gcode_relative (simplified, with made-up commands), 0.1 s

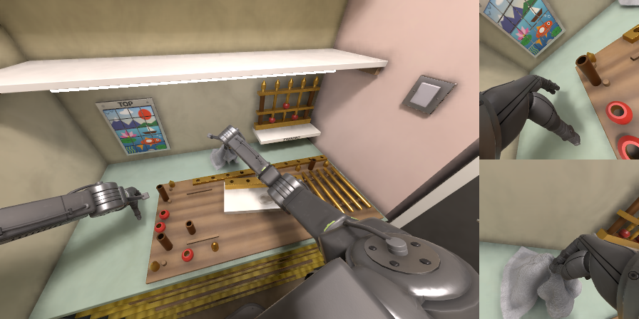R 727 -276 99, 29 13 -95, 71 -70 12, 0, tips 13 36 104, 19 36 103, 5 47 106, -8 33 50, -18 33 45. L 581 140 79, 0 0 -100, -100 0 0, 81, tips 13 11 103, 20 -89 104, 5 -90 105, -8 -34 56, -18 -33 50. Base. Camera 129 -39 592, 66 -34 -67, -46 -89 0

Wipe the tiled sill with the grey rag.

T1 G91 G1 X-6.0 Y0.1 Z15.5 A-1.1 B-0.1 C0.0 S0.4
T1 M100 (ring) 0.0 0.9 -0.9
T1 M100 (little) -0.3 1.0 -1.1
